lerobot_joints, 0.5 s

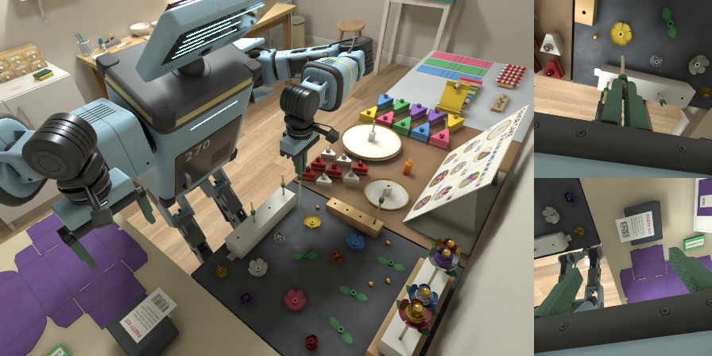R joints 26 111 27 123 -56 101 -139, 321 -381 364, 0 0 -100, 0 -100 0, 110. L joints 125 28 -88 119 -78 92 -89, 384 80 231, 0 1 -100, 1 -100 -1, 5. Torso joints 431. Base. Camera 772 -450 819, -51 52 -68, 76 65 -7
{"right_j1.pos": 25.8, "right_j2.pos": 110.9, "right_j3.pos": 27.3, "right_j4.pos": 122.7, "right_j5.pos": -56.2, "right_j6.pos": 100.9, "right_j7.pos": -139.1, "right_grip.pos": 100, "left_j1.pos": 125.2, "left_j2.pos": 28.5, "left_j3.pos": -88.2, "left_j4.pos": 118.8, "left_j5.pos": -78.1, "left_j6.pos": 92.1, "left_j7.pos": -89.1, "left_grip.pos": 4, "t1.pos": 430.6, "forward.pos": 0.0, "left.pos": 0.0, "turn_left.pos": 0.0}

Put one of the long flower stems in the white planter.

{"right_j1.pos": 25.4, "right_j2.pos": 110.9, "right_j3.pos": 27.1, "right_j4.pos": 122.9, "right_j5.pos": -56.4, "right_j6.pos": 100.5, "right_j7.pos": -139.1, "right_grip.pos": 100, "left_j1.pos": 126.9, "left_j2.pos": 19.3, "left_j3.pos": -87.5, "left_j4.pos": 125.2, "left_j5.pos": -75.7, "left_j6.pos": 88.7, "left_j7.pos": -73.7, "left_grip.pos": 5, "t1.pos": 432.8, "forward.pos": -0.1, "left.pos": 0.2, "turn_left.pos": 0.0}
